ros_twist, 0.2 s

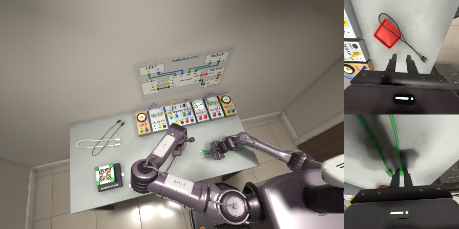R 381 137 816, -2 54 -84, -100 -4 0, 11. L 409 356 944, 3 10 -99, -100 -1 -4, 27. Base. Camera 85 419 2067, 45 -7 -89, -15 -99 0

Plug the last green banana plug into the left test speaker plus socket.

right_twist: {linear: {x: 0.001, y: -0.007, z: 0.010}, angular: {x: 0.00, y: 0.00, z: 0.00}}
right_gripper: {position: 0.000}
left_twist: {linear: {x: 0.000, y: 0.000, z: 0.000}, angular: {x: 0.00, y: 0.00, z: 0.00}}
left_gripper: {position: 0.027}
cmd_vel: {linear: {x: 0.000, y: 0.000}, angular: {z: 0.00}}
